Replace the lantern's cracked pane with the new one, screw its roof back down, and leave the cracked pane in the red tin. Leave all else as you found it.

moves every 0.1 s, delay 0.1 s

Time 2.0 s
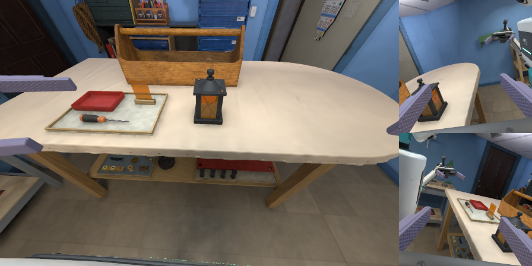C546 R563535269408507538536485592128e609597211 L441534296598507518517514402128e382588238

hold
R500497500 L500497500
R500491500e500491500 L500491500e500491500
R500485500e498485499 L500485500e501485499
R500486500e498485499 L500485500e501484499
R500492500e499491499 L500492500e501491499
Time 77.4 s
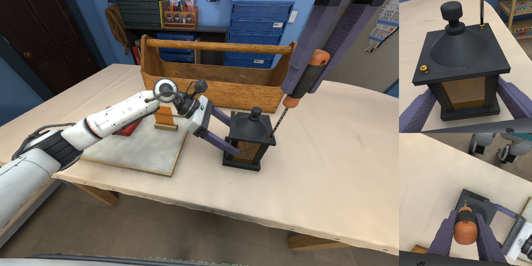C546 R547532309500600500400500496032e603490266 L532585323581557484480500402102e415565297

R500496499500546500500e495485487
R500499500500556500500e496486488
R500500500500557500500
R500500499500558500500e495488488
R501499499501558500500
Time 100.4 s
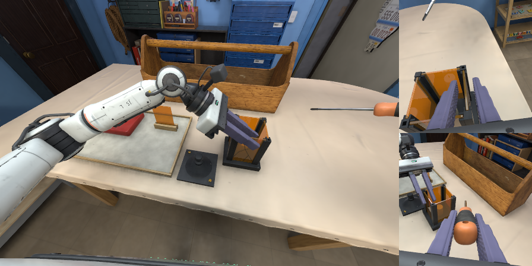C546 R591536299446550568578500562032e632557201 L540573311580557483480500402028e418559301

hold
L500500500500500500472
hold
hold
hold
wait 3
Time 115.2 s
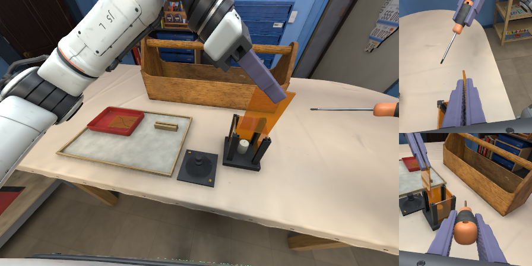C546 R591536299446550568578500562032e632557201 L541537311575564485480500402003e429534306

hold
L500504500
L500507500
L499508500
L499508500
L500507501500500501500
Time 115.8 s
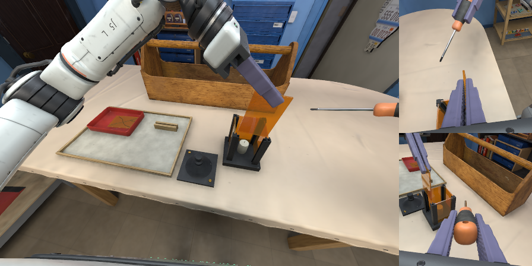C546 R592536299446550568578500562032e632557201 L541540310575564485480500402003e428536306

L500505501
L500502499
L499501498
L500501500
hold
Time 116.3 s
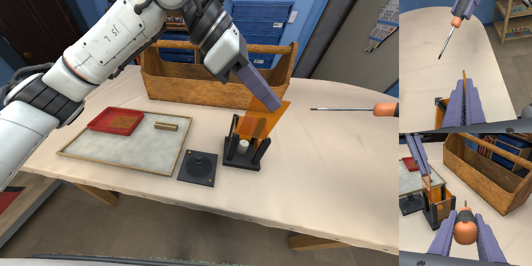C546 R592536299446550568578500562032e632557201 L541542310575565485480500402003e428537306

L501501500500500499500
L500502498
L500501499500500498500
L500500501500500497500
L500500502499500497500
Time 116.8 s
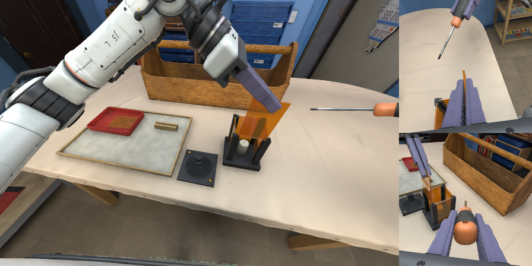C546 R592536299446550568578500562032e632557201 L542543310577562485480501402003e427539306

L499500502499500498500
L498500500500500497500
L497500499500500497500
L497500500500500497500
L498501502499500498500
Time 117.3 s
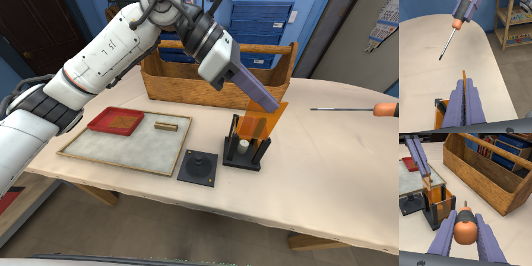C546 R592536299446550568578500562032e632557201 L540543311579559484480500402003e425542305

L499502501
L499502500
hold
hold
L500506500
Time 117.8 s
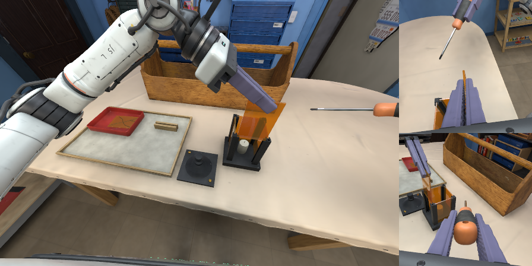C546 R592536299446550568578500562032e632557201 L540544311580558484480500402003e424543305

L500513500
L500522500
L499528500
L499532500
L500533500
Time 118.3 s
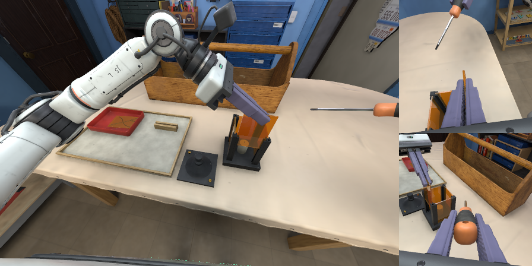C546 R592536299446550568578500562032e632557201 L540554311580558484480500402003e422549304

L500534500
L500531500
L500523500
L500516500
L500510500
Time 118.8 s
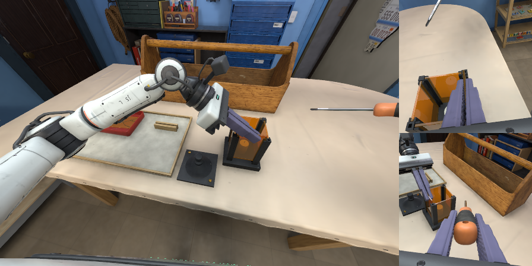C546 R592536299446550568578500562032e632557201 L540570311580558484480500402003e419558301

L500507500
L499504500
hold
L500500500
hold
L500500500500500500540
L500500500500500500540
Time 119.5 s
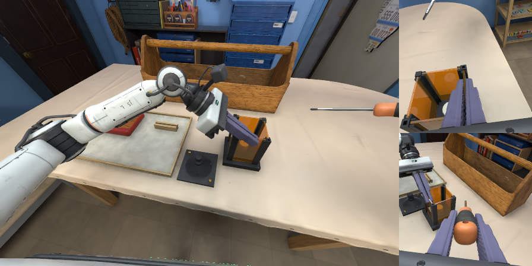C546 R592536299446550568578500562032e632557201 L540573311580558484480500402003e419560300

L500500500500500500540
L500500500500500500540
L500500500500500500540
L500500500500500500532
hold
hold
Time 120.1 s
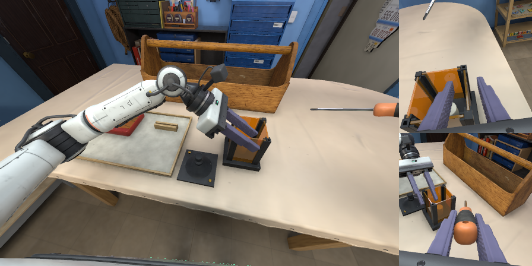C546 R592536299446550568578500562032e632557201 L540573311580558484480500402043e419560300

hold
hold
L499499500
L495496501
L488492502
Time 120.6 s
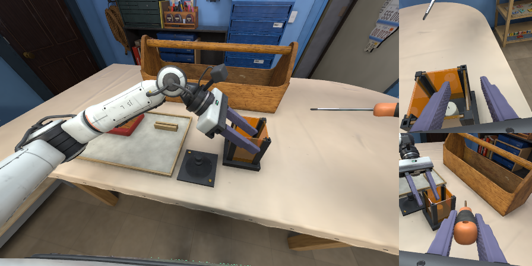C546 R592536299446550568578500562032e632557201 L539573311580558484480500402056e418560300

L477485504
L466481505
L457487503
L452495499
L450501497
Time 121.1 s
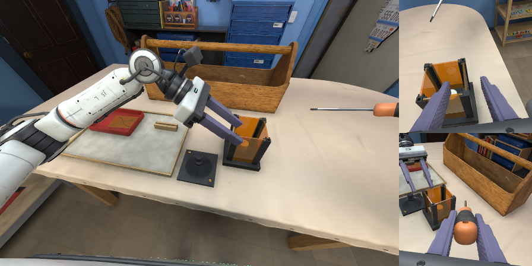C546 R592536299446550568578500562032e632557201 L522566313580558484480500402056e403558295

L451506497
L453515497500501500500
L457523497
L466531498
L475534498
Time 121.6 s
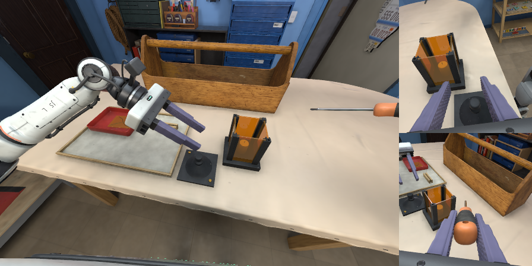C546 R592536299446550568578500562032e632557201 L499571311580557484480501402056e388560282

L484528499
L490518500
L495509500
hold
hold
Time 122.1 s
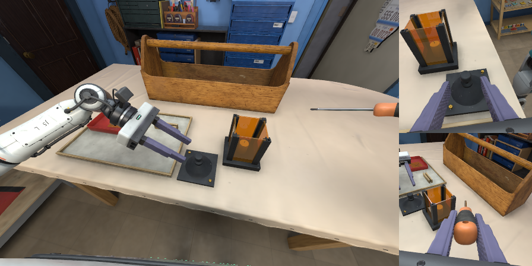C546 R592536299446550568578500562032e632557201 L491584311580557484480500402056e382564274

L506504499500500500494
L513509497
L522515495
L527519494
L523516495
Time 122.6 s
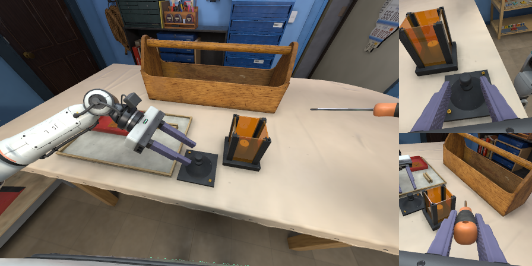C546 R592536299446550568578500562032e632557201 L498589309580557483479500402050e386568277

L515510497
L507505499
hold
hold
hold
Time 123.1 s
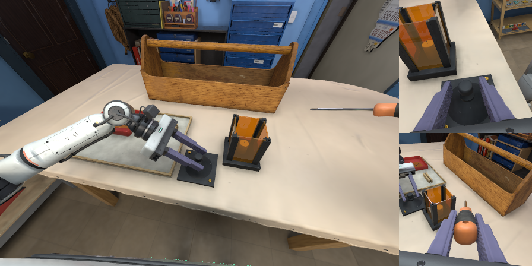C546 R591536299446550568578500562032e632557201 L503593308580557484480500402050e389569278

L500500500500500500460
L500500500500500500460
L500500500500500500460
hold
L500500500500500500460
L500500500500500500473
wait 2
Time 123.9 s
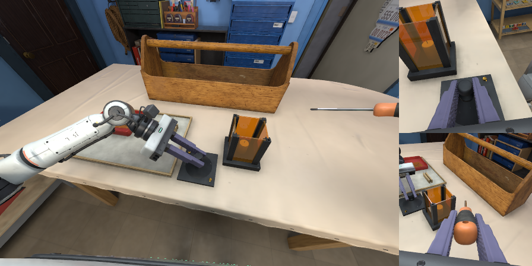C546 R592536299446550568578500562032e632557201 L503593308580557484480500402026e389569278

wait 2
L500493500
L500485500
L500471500
L500460500
L500453500
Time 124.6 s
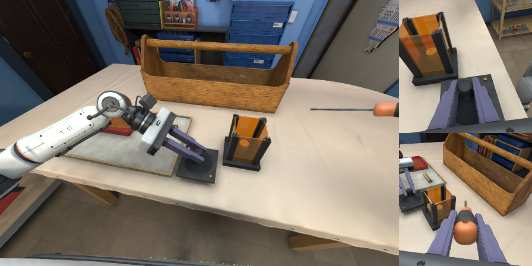C546 R592536299446550568578500562032e632557201 L503582308580558483480500402026e389565281

L500450500
L501450500e504476514
L503451501
L513457505
L526465509
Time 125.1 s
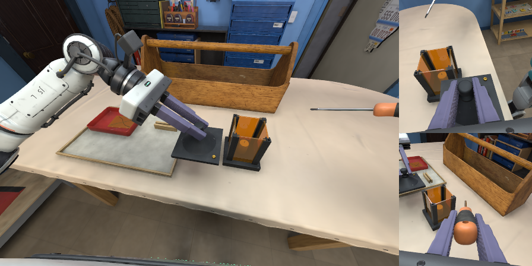C546 R592536299446550568578500562032e632557201 L504558309580558484480500402026e391555287

L538479513
L545493515
L547499516
L546501517
L544502516
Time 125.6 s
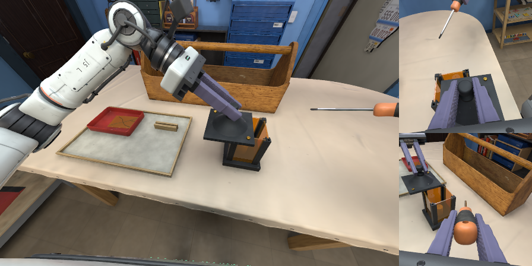C546 R592536299446550568578500562032e632557201 L526551316580558483479500402026e410549300

L539503515
L528504511501498499500
L516506507
L506504503
hold
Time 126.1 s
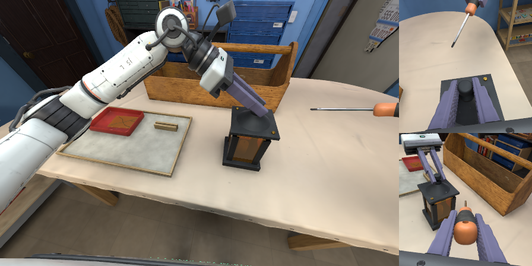C546 R591536299446550568578500562032e632557201 L542553322580558484481500402026e426547305

L500500500
hold
L500500500
L499502500500501501500
L499505499500501502500
L500506499500501502500
L500505500
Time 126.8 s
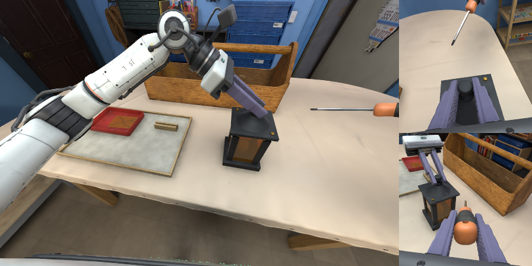C546 R592536299446550568578500562032e632557201 L542555322579559484480500402026e427548305

L500503501
L500502502
L499501501
L498500499
L498499498
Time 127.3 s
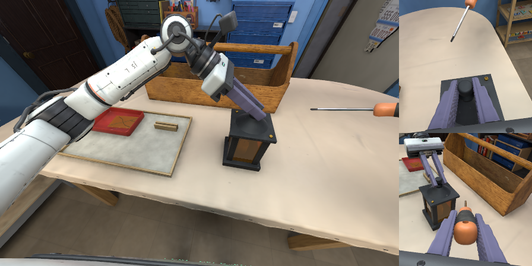C546 R592536299446550568578500562032e632557201 L542556322579559483479500402026e427548305

L500499498
L501499498
L502500498
L502500500
hold
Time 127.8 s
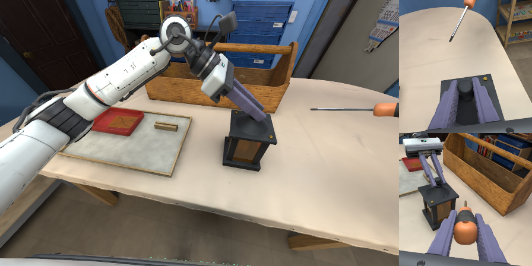C546 R592536299446550568578500562032e632557201 L542557321579559484480500402026e427548305

L500499501
L499499501
L498500500
L499502500
L500503500
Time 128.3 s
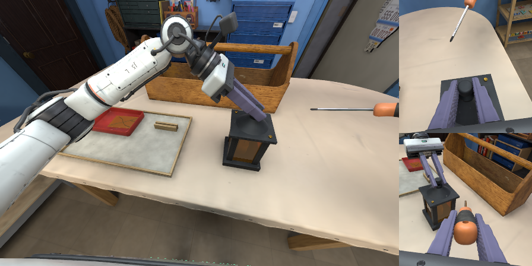C546 R591536299446550568578500562032e632557201 L542557322579559483479500402026e427548305

L500503500
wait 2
L500500500
hold
R499499500500499500500 L500500499500500500540
R497499500501496498500 L500500499500500500540
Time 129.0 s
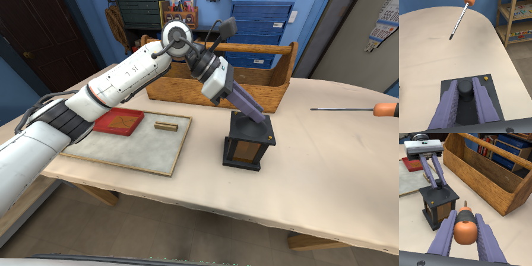C546 R591536299446550568578500562032e632557201 L542558322579559483479500402026e427549305

R494499499502492495500 L500500500500500500540
R488497499505486491500 L499500500500500500540
R483495500507480487500 L499501500500500500540
R481495500507476485500 L500501500500500500540
R480495499508474484500 L499500500500500500540
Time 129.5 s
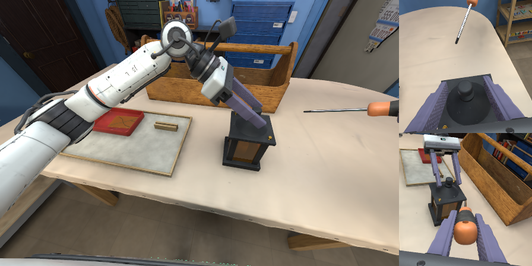C546 R586535298440553559563486577032e635552206 L542558322579559484479500402066e426549305

R480496499509474484500 L495496501500500500540
R480496499509474483500 L489492502500500500524
R480495499508474483500 L479488505
R481495499508474484500 L469488507
R482496500508474484500 L461497508499500499500
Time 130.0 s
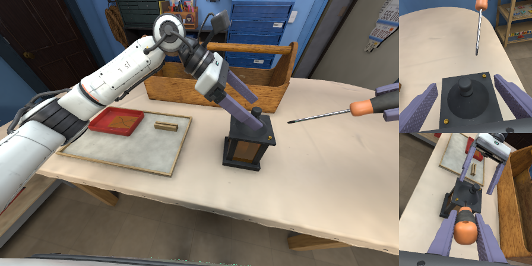C546 R576533298435567536511461592032e638536219 L537555323579559484480500402109e423548304

R482496500508474484500e495466526 L457508509
R482497500508474483500 L456516509500500499500
R483497500509474483500 L460520508500500499500
R484498500509474484500 L474528505
R485498501508473484500 L490533502
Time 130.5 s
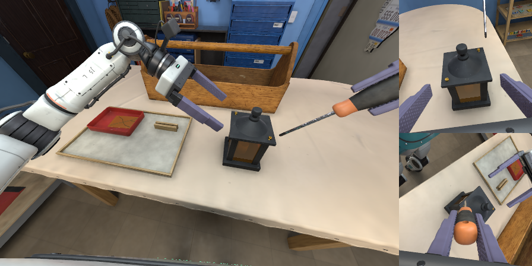C546 R565531298447584515448454572032e633515236 L514561328580557484480500402128e405555296

R485499501508473484500e483470524 L500528500
R484499502508474484500 L502518499
R484499502509474484500 L501508499500500500500
R485499503509474484500
R485500503508474484500
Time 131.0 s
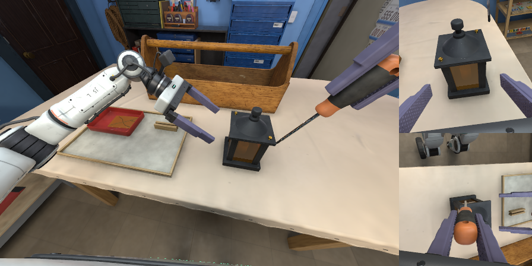C546 R557530299468594508412467534032e626503247 L513572328580557483480500402128e404560295

R485499503508474484500
R486498503508475484500e478480515 L500500500
R487499503507478486500e479482511
R490499503506484490500
R494499502504489494500
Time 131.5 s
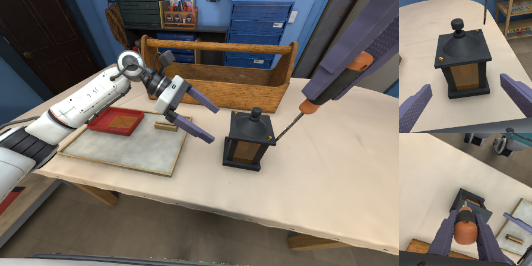C546 R550530300493599512401495486032e614492256 L513572328580557484480500402128e404560295

R498499501
R499500500500499499500
R500500500
hold
R500500500500500500500
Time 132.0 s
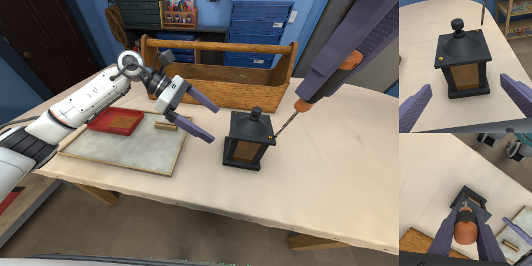C546 R548530301497599515403501476032e611491257 L513571328580557484480500402128e404560295

hold
R500500501 L503502500
R500499503498499500500 L508506499
R500500507496497499500 L518513496
R499500512494496498500 L529521494
R498500514493495498500 L533524493
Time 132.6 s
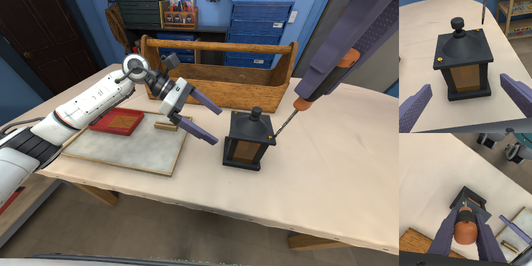C546 R548530302498599512404501474032e610491259 L517574327580557484480500402128e407561295

R498500515493494499500 L530522494
R499500513494495499500 L524517495
R499500508496497499500 L516512496
R499500504 L508506498
L503502499
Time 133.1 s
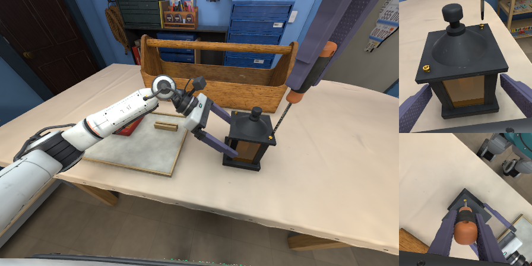C546 R547530309500600500406500465032e603491267 L531584324580557483480500402128e415566297

R500499500
hold
hold
L500500500500500500460
hold
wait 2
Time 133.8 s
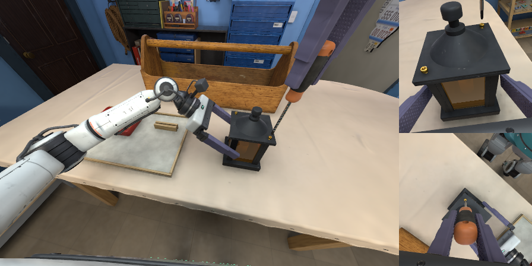C546 R547530310500600500406500465032e603491268 L532585324580557483480500402128e416566297

hold
hold
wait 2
R499503494
R498506490e504499495
R498506492e503499496
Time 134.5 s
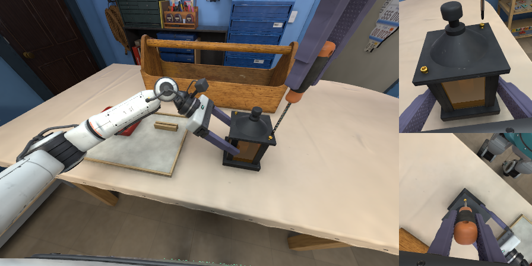C546 R547530309500600500406500465032e603491267 L532585324580557484480500402102e416566297

R499505497499500500500e502500499
R500505500
R500505500500503500500
R501503500500523500500
R501500500500543500500
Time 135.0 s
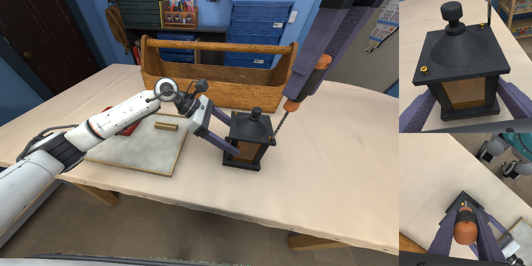C546 R546534307500600500406500467032e604491266 L532585324580557484480500402102e416566297

R500500500500552500500e497488489
R500500500500554500500
R500500500500554500500
R501500500500554500500e496487488
R501500499500554500500
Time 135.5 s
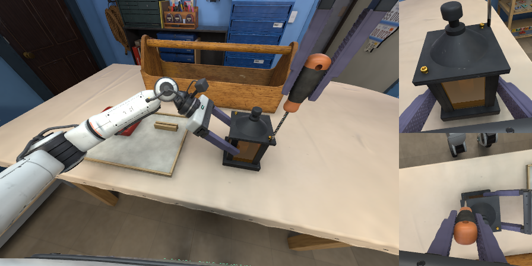C546 R547534307500600500417500555032e603486262 L532585324580557484480500402102e416566297

R500500499500554500500
R500500499500555500500e492486488
R500500500500555500500
R500500499500554500500
R500500499500554500500e497496496
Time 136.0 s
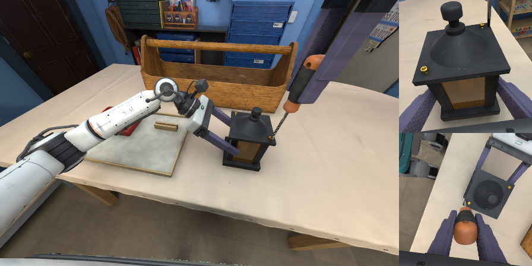C546 R547534306500600500505500600032e600479255 L532585324580557484480500402102e416566297

R500500500500554500500e499500500
R500500500500554500500e501502502
R500500500500555500500e499499500
R499500500500555500500e499498499
R499500499500554500500e500500501
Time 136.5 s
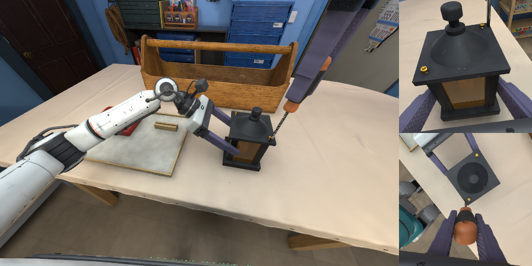C546 R547534306500600500588500548032e599478253 L532585324580557484480500402102e416566297

R500500500500554499500e501502502
R500500500500555500500
R499500500500555500500e498499499
R499500500500554500500e500501502
R500500501500554500500e500501502
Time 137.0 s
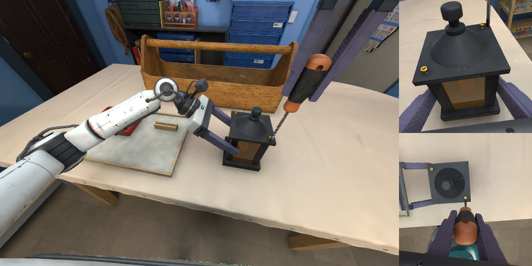C546 R546534306500600500587500450032e599477253 L532585324580557484480500402102e416566297

R500500500500555500500e500500501
R500500500500551500500e498499499
R500500500500532500500
hold
hold
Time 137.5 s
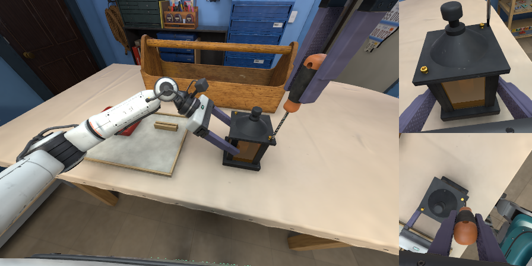C546 R546533306500600500516500401032e598477253 L532585324580557484480500402102e416566297

R500500500500500500500
hold
R500499500
R500494500
R500489500500496500500
R500491500500477500500
R500497501500456500500
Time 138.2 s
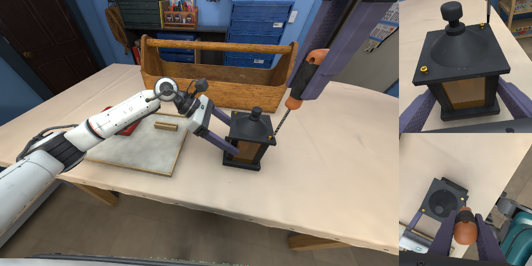C546 R546531306500600500517500401032e598477253 L532585324580557484480500402102e416566297

R501500502500446500500
R501500502500444500500
R501500501500444500500
R501500501500444500500e505511511
R501500502500444500500
